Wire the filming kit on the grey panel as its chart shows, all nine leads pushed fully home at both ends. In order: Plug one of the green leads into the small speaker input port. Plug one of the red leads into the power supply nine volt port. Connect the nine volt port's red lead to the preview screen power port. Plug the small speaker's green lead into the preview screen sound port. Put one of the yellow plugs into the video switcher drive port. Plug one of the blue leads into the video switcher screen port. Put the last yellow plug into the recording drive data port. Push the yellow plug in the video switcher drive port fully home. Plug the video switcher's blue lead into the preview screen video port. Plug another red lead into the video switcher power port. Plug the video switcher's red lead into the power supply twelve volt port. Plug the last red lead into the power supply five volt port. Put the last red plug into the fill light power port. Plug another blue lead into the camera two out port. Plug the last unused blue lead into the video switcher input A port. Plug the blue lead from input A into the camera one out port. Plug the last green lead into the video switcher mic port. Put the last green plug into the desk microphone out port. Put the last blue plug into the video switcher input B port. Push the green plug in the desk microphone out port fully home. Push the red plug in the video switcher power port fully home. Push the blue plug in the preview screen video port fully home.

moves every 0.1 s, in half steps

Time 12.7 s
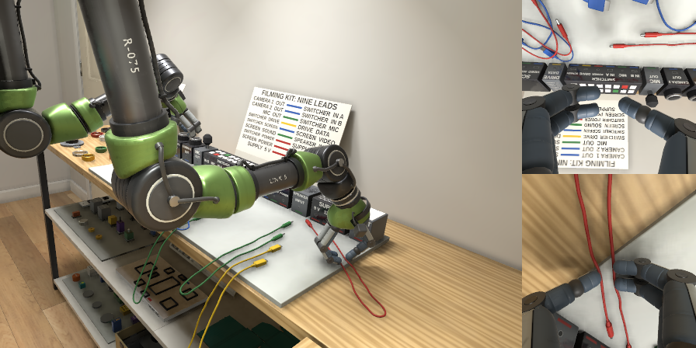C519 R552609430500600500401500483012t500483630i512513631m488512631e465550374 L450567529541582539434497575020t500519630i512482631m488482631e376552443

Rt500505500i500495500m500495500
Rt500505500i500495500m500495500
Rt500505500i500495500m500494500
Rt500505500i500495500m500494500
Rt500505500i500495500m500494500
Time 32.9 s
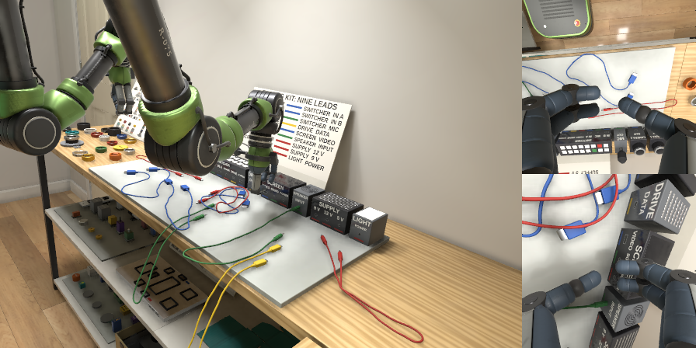C519 R509592494520587546539450578016t500483630i512516631m488516631e470541403 L401555520500600500444500583020t500519630i512482631m488482631e377551446

R463500517503580534500
R462500513497580534500
R462498511491580534500
R460498511487578534500
R460496511485578533500
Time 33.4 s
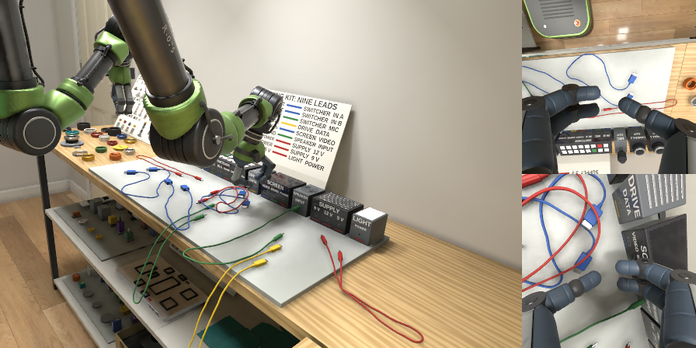C519 R501593497521593531582466545016t500483630i512516631m488516631e471539408 L401555520500600500444500583020t500519630i512482631m488482631e377551446

R460496513483578531500
R459496515483580529500
R461496521483582525500
R461500523485582521500
R463502527489584520500
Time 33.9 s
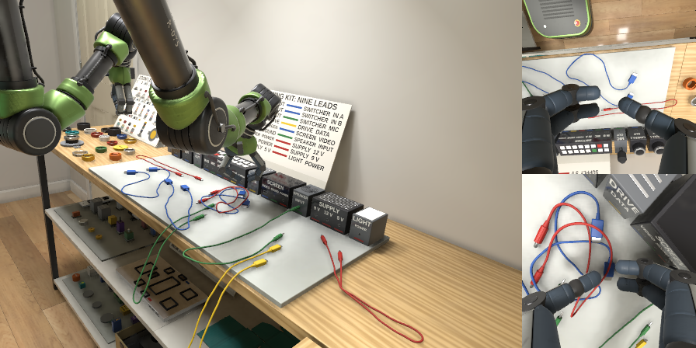C519 R494593501515598510599485497016t500483630i512516631m488516631e472535414 L401555520500600500444500583020t500519630i512482631m488482631e377551446

R463506529491584518500
R465508531495584514500
R467510531498584512500
R469512531500582510500
R471514529502576510500
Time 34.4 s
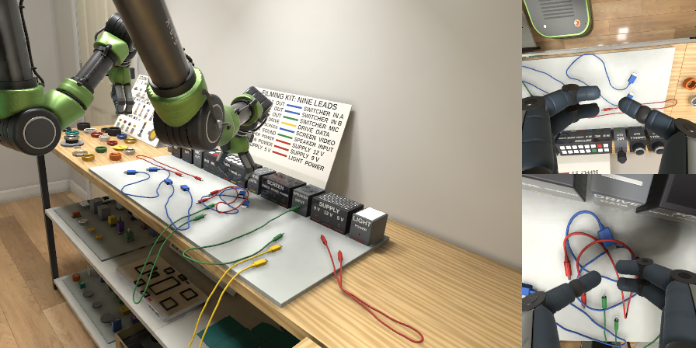C519 R487595507509600499583492445016t500483630i512516631m488516631e470534416 L401555520500600500444500583020t500519630i512482631m488482631e377551446

R471514527502570510500
R475512523504562508500
R477510519504554508500
R479508517506546506500
R483506513506538506500
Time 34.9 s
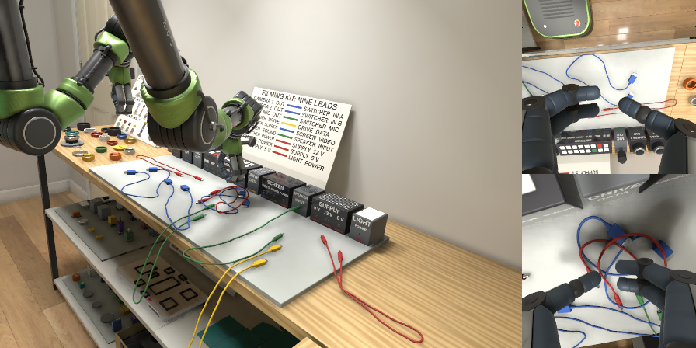C519 R482597512502600498556497417016t500483630i512516631m488516631e467535415 L401555520500600500444500583020t500519630i512482631m488482631e377551446

R486504509504528504500
R490502506504520504500
R494500504502512502500
hold
hold
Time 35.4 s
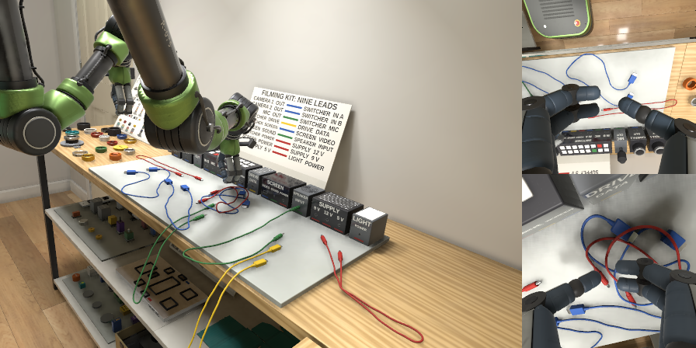C519 R481598513500600500546500411016t500483630i512516631m488516631e466535414 L401555520500600500444500583020t500519630i512482631m488482631e377551446

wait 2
R498508498500502500500
R498518500502504500500
R498528500502506500500
R498534502502506500500
R498534500500506500500
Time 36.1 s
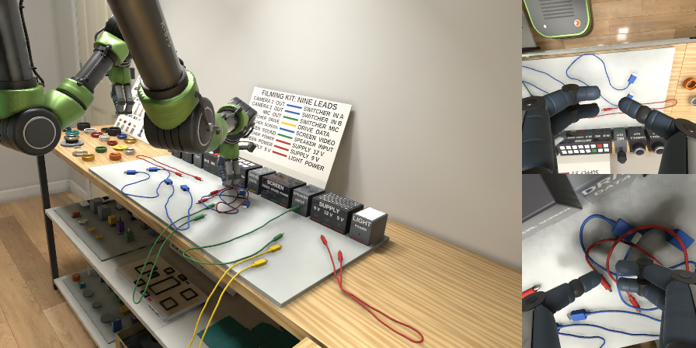C519 R480602514500600500543500410016t500483630i512516631m488516631e466535415 L401555520500600500444500583020t500519630i512482631m488482631e377551446

R498532500
R500526498
R500520496
R500512496
hold
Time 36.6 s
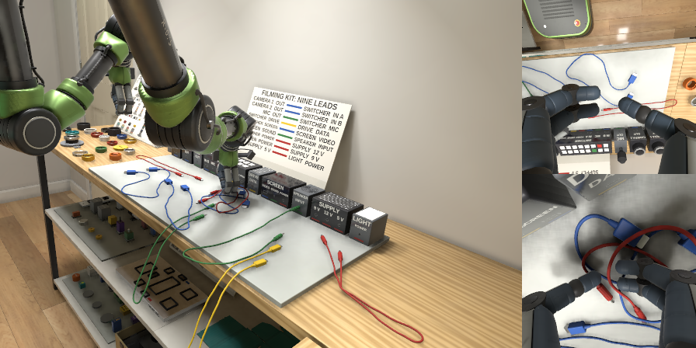C519 R480607514500600500542500409016t500483630i512516631m488516631e466535416 L401555520500600500444500583020t500519630i512482631m488482631e377551446

hold
hold
hold
Rt500505500i500495500m500495500
R500498498
Rt500505500i500495500m500495500
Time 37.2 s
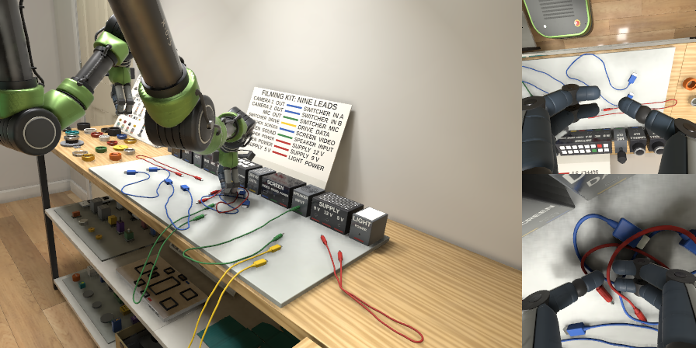C519 R480607514500600500542500409008t500487630i512512631m488512631e466535416 L401555520500600500444500583020t500519630i512482631m488482631e377551446

Rt500505500i500495500m500495500
Rt500505500i500495500m500495500
Rt500505500i500495500m500495500
R506496500t500505500i500495500m500495500
R516492507t500506499i500494499m500494499
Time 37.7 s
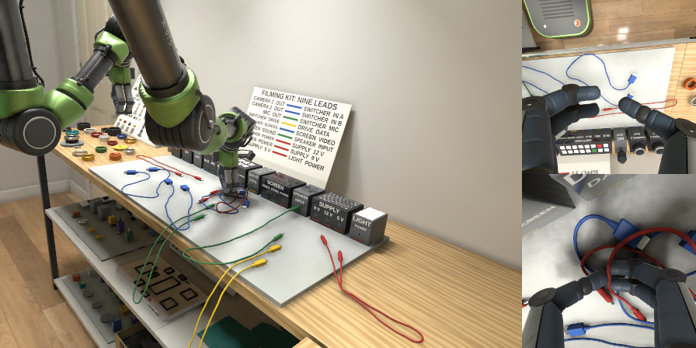C519 R481607514500600500542500409000t500492631i512506632m488507632e466534416 L401555520500600500444500583020t500519630i512482631m488482631e377551446

R526482513t500502499i500494499m500494499
R535472517t500503497i500498498m500497498
R536454513t500506496i500497498m500495497
R530436505t500508496
R524422487i500496498
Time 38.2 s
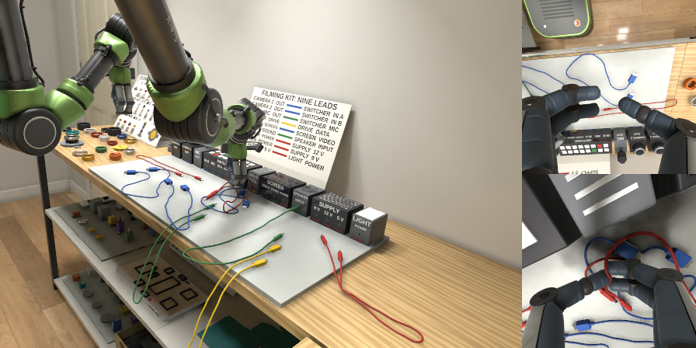C519 R487600517500600500542500409000t500494630i512504631m488506631e469532419 L401555520500600500444500583020t500519630i512482631m488482631e377551446

R523420463
R526426441t500505497i500497498
R529436423
R533452411
R536472403
